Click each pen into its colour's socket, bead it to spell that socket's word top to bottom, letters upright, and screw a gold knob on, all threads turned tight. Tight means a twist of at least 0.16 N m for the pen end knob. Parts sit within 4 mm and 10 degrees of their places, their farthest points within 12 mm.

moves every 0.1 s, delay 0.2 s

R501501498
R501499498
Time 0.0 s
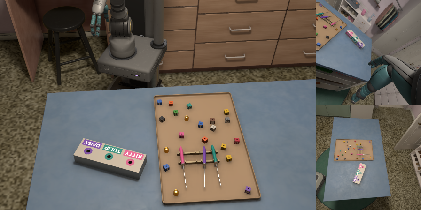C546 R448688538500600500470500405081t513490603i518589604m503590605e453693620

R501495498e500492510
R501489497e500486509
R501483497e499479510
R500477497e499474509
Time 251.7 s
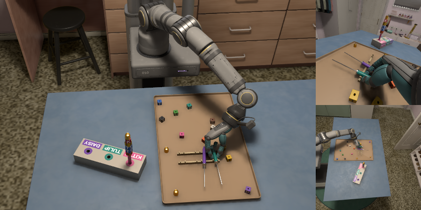C546 R547743432504586450400500493000t513531604i513549605m505537558e524680516

R496486502
R488478507
R476475515
R462481525
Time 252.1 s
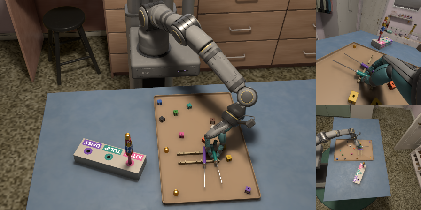C546 R547741432504586450400500493000t513531605i514549606m505537556e523678517

R450490533t501507497i501492497
R442500538t501509497i501491497m500501499
R438505541500500500500t501510497i501490497m500501498
R436508542t501511496i502490496
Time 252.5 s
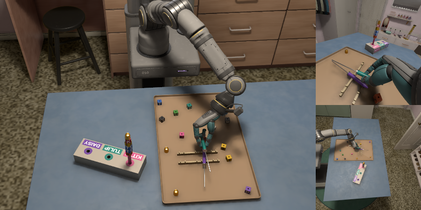C546 R536735440504586449400500492000t513531605i514549605m505537556e516664520

R436509542t501513496i502489496m500500498
R436510542500501500500t501513495i502488495
R437510542
R438510542
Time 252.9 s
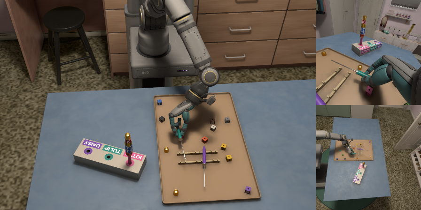C546 R516736452504586448400500492000t513531605i514548605m505538553e506651529

R440510541500500500500
R444512538
R451514533
R462517525
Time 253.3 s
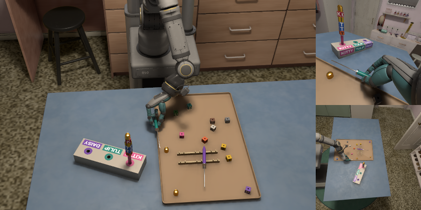C546 R496739465504585448400500493000t512531604i513548605m505538553e500643538

R474519517t502510497i502490497
R484518510t501507498i501494498
Rt501505499i501495499m500500501
hold
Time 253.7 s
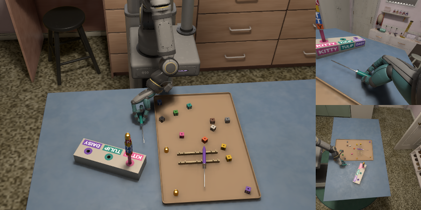C546 R484743472504585448400500493000t513531604i514549605m505538553e497640542

Rt501506498m500500502
Rt500507498i501493498
Rt500509497i501491497m500499500
Rt500507498i501493498m500500499
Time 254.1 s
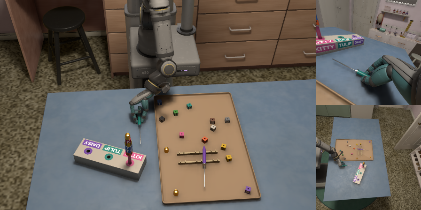C546 R483745473504585448400500493000t514531605i514549606m505538554e496641541

Rt500502499i500498499
Rt500499500i500501500m500501500
Rt500499500i500502500
Rt500498500i500502500
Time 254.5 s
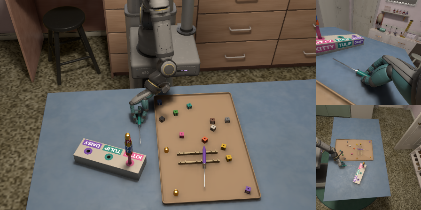C546 R483745473504585448400500493001t514530605i514549606m505538554e496641541

Rt500497500i500503500
Rt499493500i499506500m500500501
Rt499491500i499508500m500499504
Ri499507500m500500503
